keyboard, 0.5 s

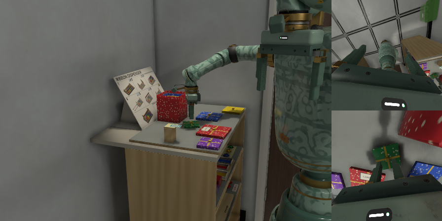R 117 435 1399, 0 100 0, -4 0 100, 28. L 251 134 604, -1 100 0, -60 0 80, 110. Base. Camera 502, -1 28 96, 100 3 0

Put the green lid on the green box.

R> a1 f25 w2
